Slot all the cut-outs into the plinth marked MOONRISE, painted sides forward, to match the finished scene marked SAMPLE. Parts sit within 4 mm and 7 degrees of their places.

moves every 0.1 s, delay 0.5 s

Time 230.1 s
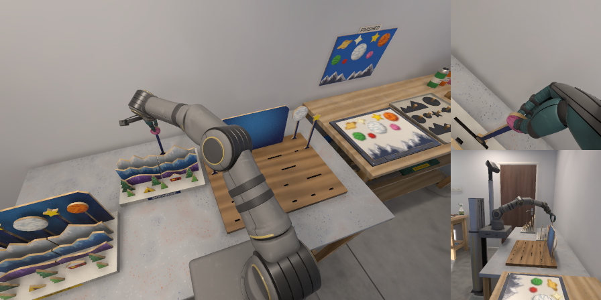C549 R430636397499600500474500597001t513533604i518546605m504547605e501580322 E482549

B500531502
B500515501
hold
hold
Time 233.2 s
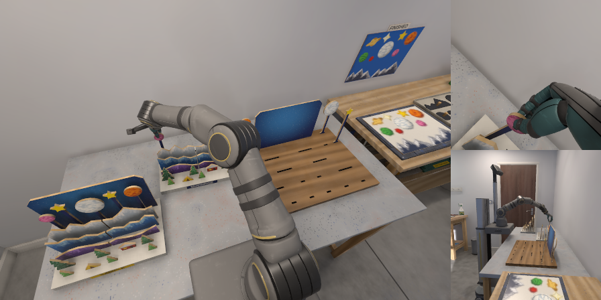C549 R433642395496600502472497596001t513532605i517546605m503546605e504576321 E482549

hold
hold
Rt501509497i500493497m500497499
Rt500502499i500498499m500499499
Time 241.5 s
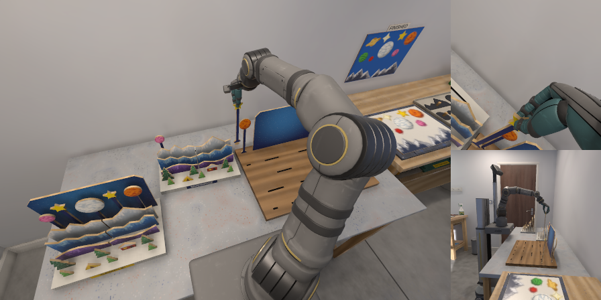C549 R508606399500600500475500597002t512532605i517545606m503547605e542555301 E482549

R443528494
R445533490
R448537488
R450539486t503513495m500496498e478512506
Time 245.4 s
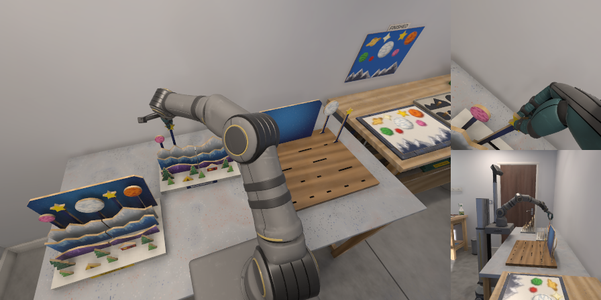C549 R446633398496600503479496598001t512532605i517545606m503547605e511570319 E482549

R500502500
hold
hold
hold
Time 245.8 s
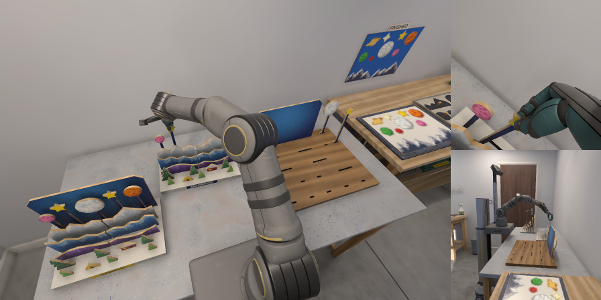C549 R446636399496600503479496598001t512532605i517545606m503547605e511570320 E482549

Rt501509497i500493497m500497499
Rt500503499i500498499m500499499
Rt500499500i500501500m500501500
Rt500499500i500501500m500502500
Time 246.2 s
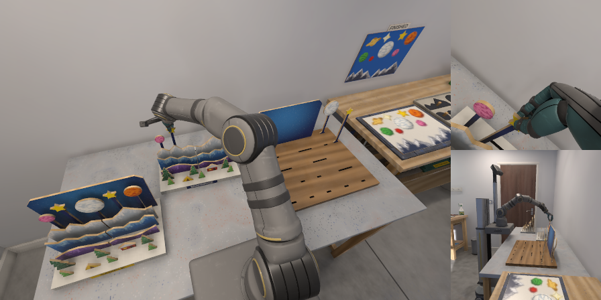C549 R446637398496600503479496598002t512532605i517545606m503547605e511571320 E482549

Rt500498500i500502500m500502500
Rt500498500i500502500m500503500
Rt501494500i499508500m500506500
Ri500507499
hold
Rt500499500i501502500
Ri501500500m501500500
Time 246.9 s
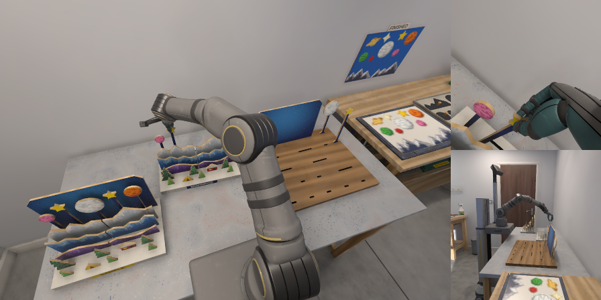C549 R446637398496600503479496598006t512529605i517548606m503549605e511571320 E482549

hold
hold
hold
hold
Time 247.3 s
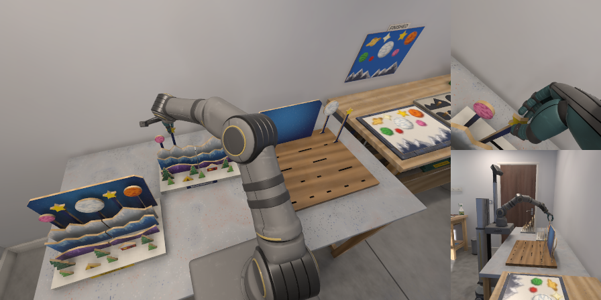C549 R446637398496600503479496598018t513524605i517554605m503554605e511571320 E482549

R501490500
R502480500
R506478501
R514483503
R529488507499500500500
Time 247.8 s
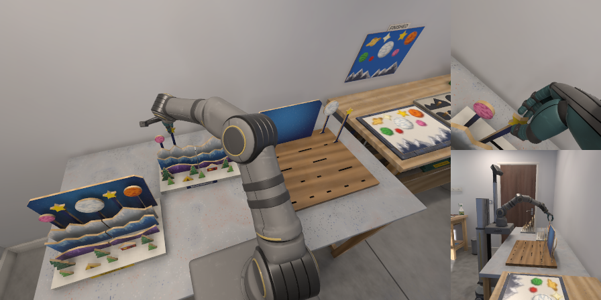C549 R446637398496600503479496598017t513524605i518554605m504554605e511571320 E482549

R544490509499499500500
R555491511e534488495
R560492511499499500500
R561493512
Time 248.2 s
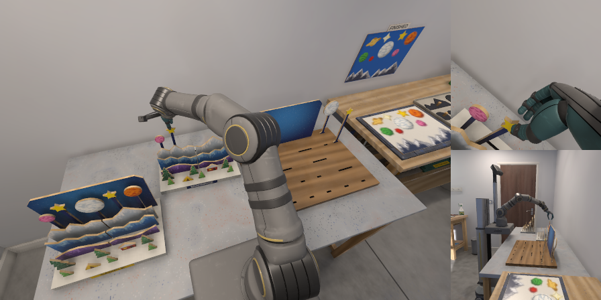C549 R447631399496600503479496598017t513524605i518554605m504554605e512569319 E482549

R561493512498499499500
R561494511
R561494510498499499500
R561495509498499499500
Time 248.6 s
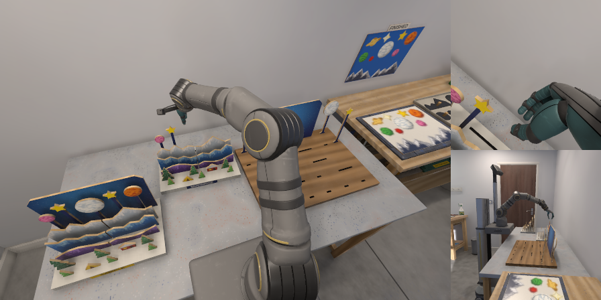C549 R463628402496600503478497597017t513524605i518554605m504554605e520565317 E482549

R562497509498498499500e532505497
R562499507497498498500e532507497
R562500505497498498500e531509497
R561502503496497498500e529509497
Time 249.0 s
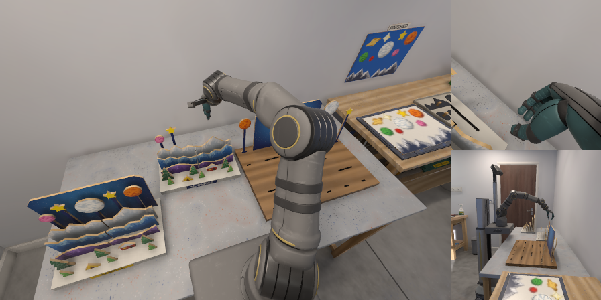C549 R486625406497600501477499597017t513524605i518554605m504554605e533562314 E482549

R561503502496497498500e527511498
R562504503496497498500e525513499
R562504503497498498500e524516501
R561504504497498498500
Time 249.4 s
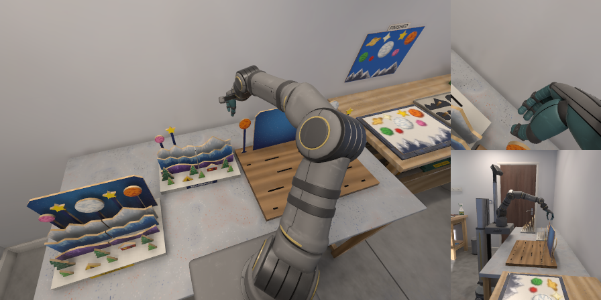C549 R509624408498600498475502597017t513524605i518554605m504554605e544563313 E482549

R561504505
R561505505499499499500
R561506504
R561508504
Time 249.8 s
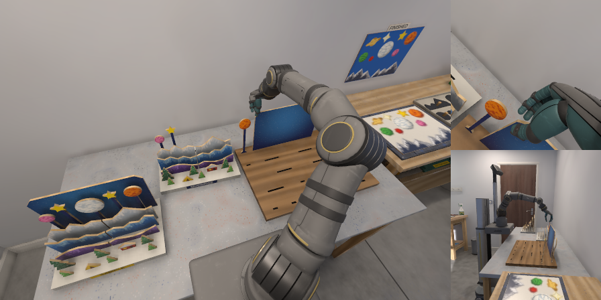C549 R532626409501600493471507595017t513524605i518554605m504554605e554567312 E482549

R558508504
R548508503
R535506502
R519503501
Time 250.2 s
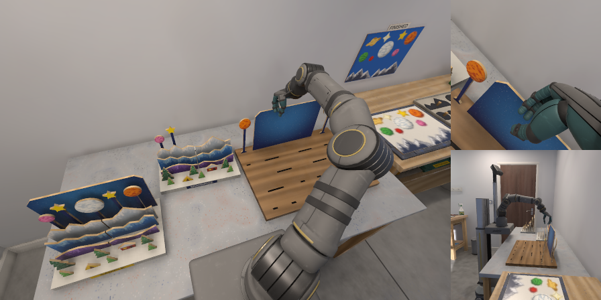C549 R555627410502600491469509595017t513524605i518554605m504554605e562574312 E482549

hold
hold
hold
hold
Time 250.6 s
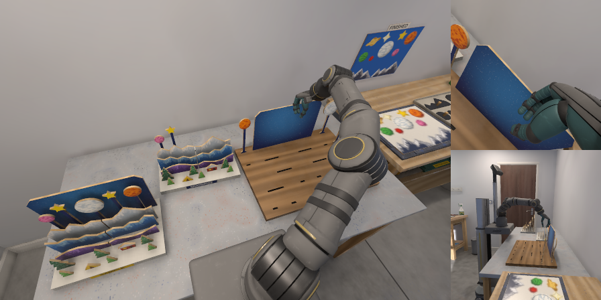C549 R575630411502600491469509595017t513524605i518554605m504554605e566583315 E482549

R500500500499500500500
B500497500
B500487500
B500473499
B501460499
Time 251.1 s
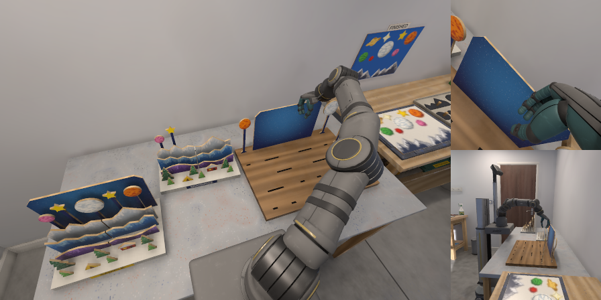C549 R578631412502600491469510595017t513524605i518554605m504554605e567586317 E482549

B501450499
B501443499
B500439499
B501439499
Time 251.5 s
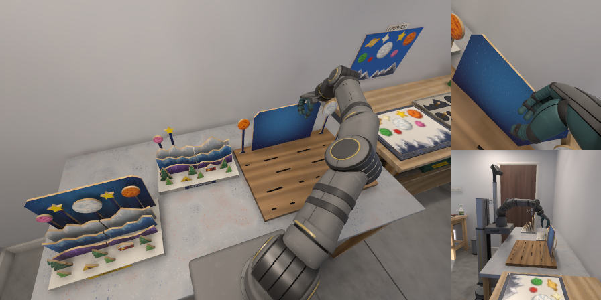C549 R579630412503599490469510595017t513524605i518554605m504554605e567586317 E482549

B501442499
B501449499
B500458499
B500470499
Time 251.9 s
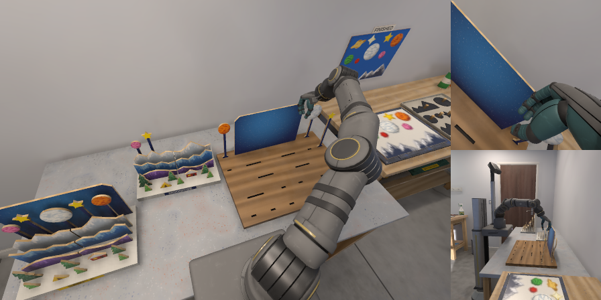C549 R578631411502599490469510595017t513524605i518554605m504554605e564586316 E482549

B500484500
hold
hold
hold
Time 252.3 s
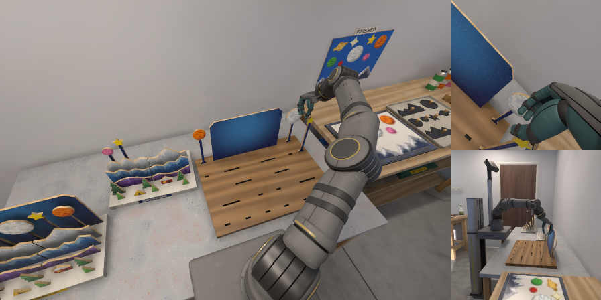C549 R578631411502599490469510595017t513524605i518554605m504554605e564586316 E482549

hold
hold
hold
hold
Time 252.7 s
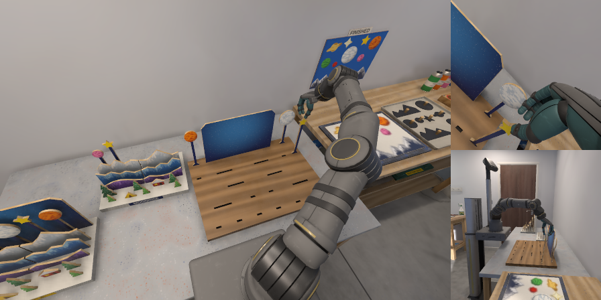C549 R578631411502599490469510595017t513524605i518554605m504554605e566586317 E482549

R502507499
R503515499501500499500
R503520498
R502519498
R501513499
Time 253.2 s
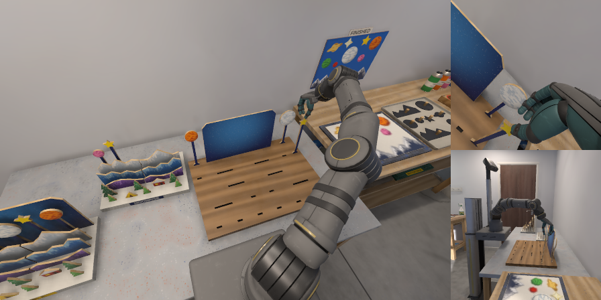C549 R578631411502599490469510595017t513524605i518554605m504554605e567586317 E482549

hold
hold
Rt500504499i500497500m500498500
Rt500506499i500495500m500496500
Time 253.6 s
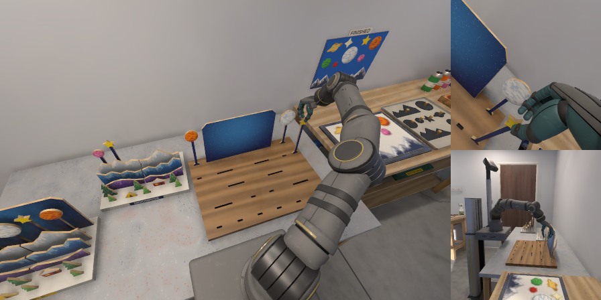C549 R579636411503600491469510595017t513524605i518554605m504554605e568586316 E482549

Rt500506500i500495500m500496500
Ri500495500m500496500
Rt500503500i500495500m500496500
Rt500505500i500495500m500496500
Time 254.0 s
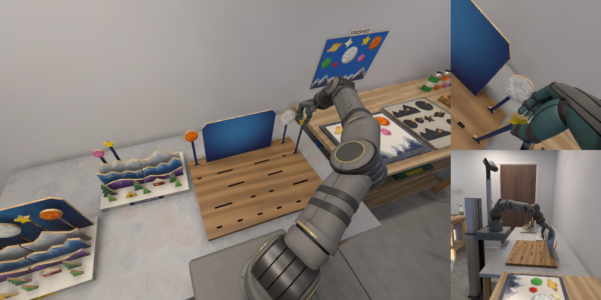C549 R580639411503600491469510595017t513525605i518554605m504554605e569587316 E482549

Rt500501500i500498500m500495500
Ri500500499m500495500
Rt500506498i499495498m500500499
Rt501512496i499493497m500500498
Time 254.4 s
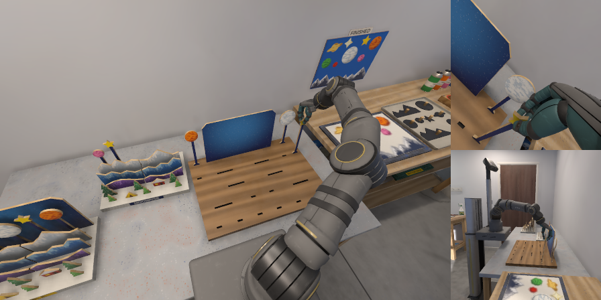C549 R580639411503600491469510595006t513530605i518548606m504549605e569587316 E482549

Rt501515494i499491497m500498498
Rt501514495
hold
Rt501512496
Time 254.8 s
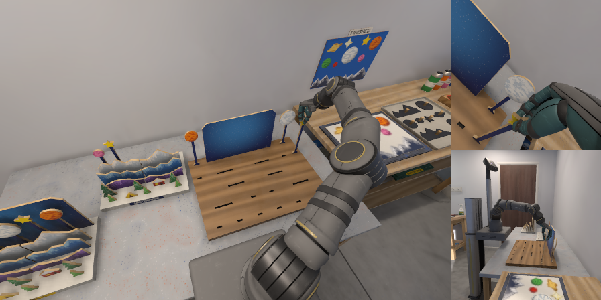C549 R580638411503600491469510595004t513530605i518546605m504545606e569587316 E482549

R499498500
R499492500
R499485500
R494482499
R486481498
R473480496501501501500
R461476494502501501500
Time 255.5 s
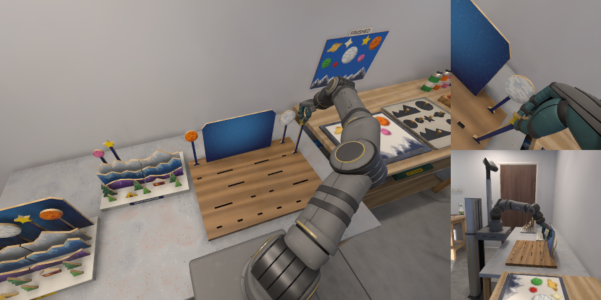C549 R580638411503600491469510595002t512532604i518546605m504547605e569587316 E482549

R452473491503502501500
R446472489503502501500
R445473486503502502500e486467478
R444474484504502502500e484469477
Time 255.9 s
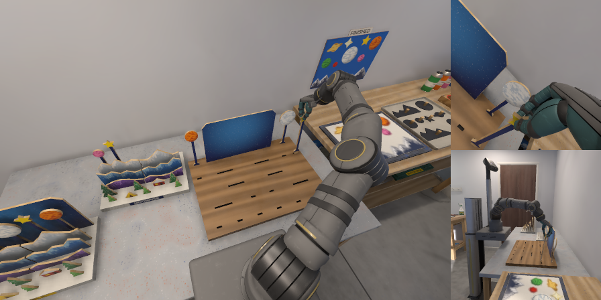C549 R577633410503600491469510595002t512532604i518545605m504547605e568584315 E482549

R445476481504502502500e480470475
R444480479504502501500e476471476
R442483480502502501500
R441485481501501501500
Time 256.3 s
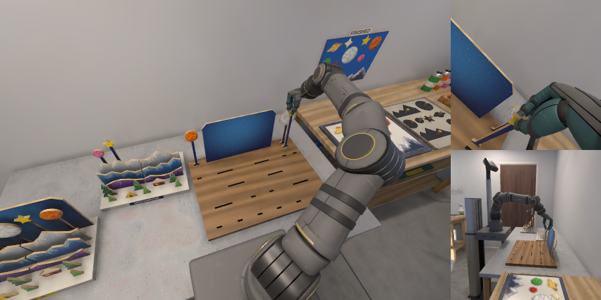C549 R561623408502600494472506596002t512532604i518545605m504547605e564572308 E482549

R440486483
R441486484
R440487485
R440488485
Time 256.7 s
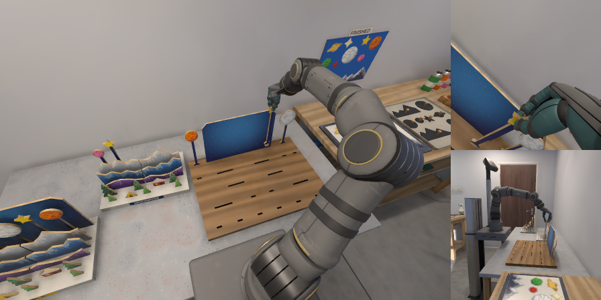C549 R540614401500600500474500597002t512532604i518545605m504547605e557560299 E482549

R440490484
R440491483e480496499
R441492482e483498501
R441492482t502513496m500496498
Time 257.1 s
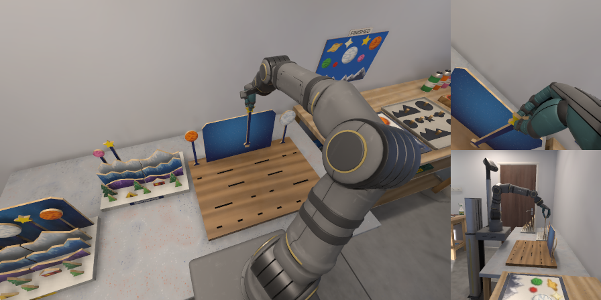C549 R518609395500600501475499597002t512532604i518545605m504547605e546553294 E482549

R441491482
R440490483
R440489487
R441489493
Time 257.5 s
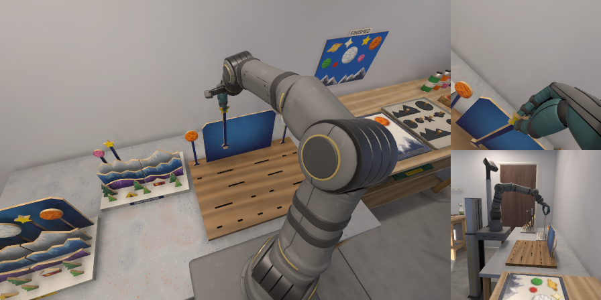C549 R495605389500600501475499597002t512532604i518545605m504547605e536550293 E482549

R447492504
R453497516
R461505531
R465514540
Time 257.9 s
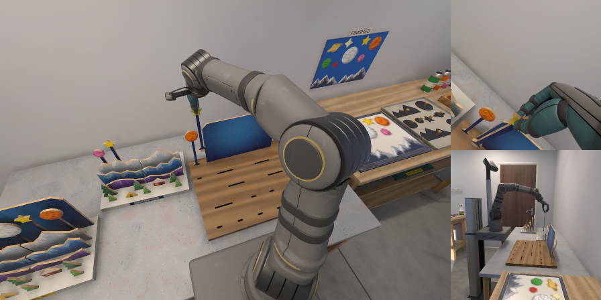C549 R473602382500600501475499597002t512532605i518546605m503547605e530550295 E482549

R469524537
R469532527
R467539512
R466544499
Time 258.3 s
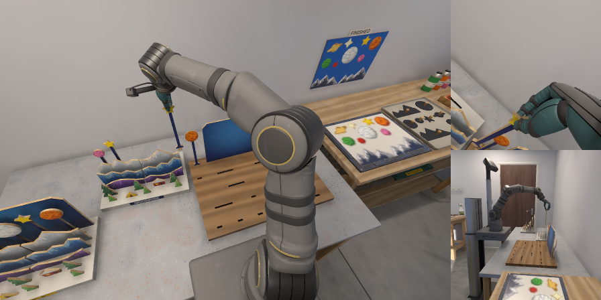C549 R453599383500600500475500597002t512532605i518546605m503547605e521556307 E482549

R467546490e483518504
R472545486e487514503
R481538489e492511503
R491528494
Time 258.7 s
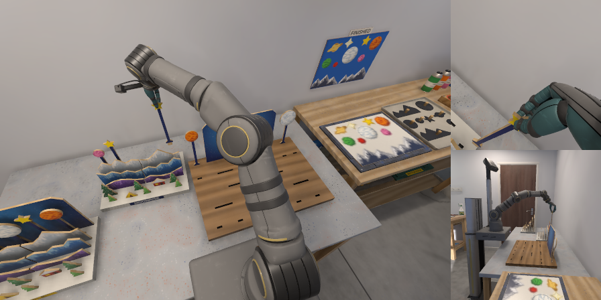C549 R440606395500600500475500597002t512532605i518546605m503547605e507571319 E482549

R498516498
R500506499
hold
hold
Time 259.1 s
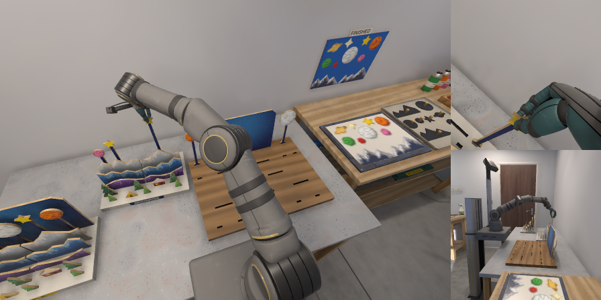C549 R428623393500600500475500597002t512532605i518546605m503547605e500579321 E482549

hold
R502500498501501501500
R503502494501502502500
R504502492502503502500
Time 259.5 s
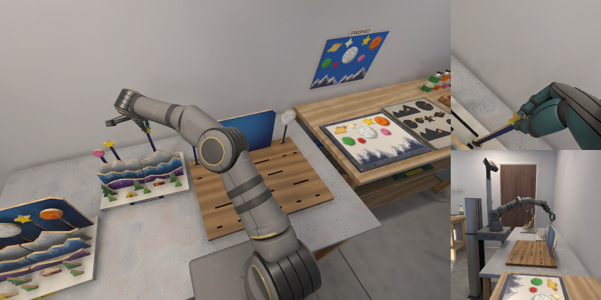C549 R425631392500600501475499597002t512532605i518546605m503547605e499580321 E482549

R505503493501503502500
hold
R502500498500501501500
hold
hold
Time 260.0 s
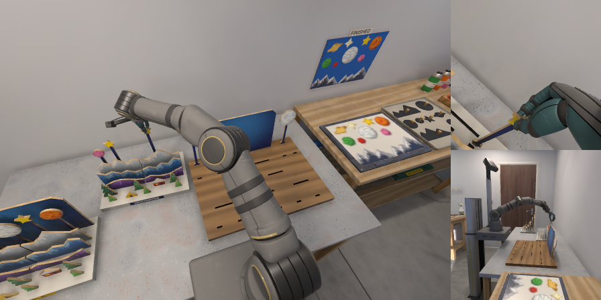C549 R425632391498600501476498597002t512532605i518546605m503547605e500579321 E482549

hold
R501500500
hold
R501501500
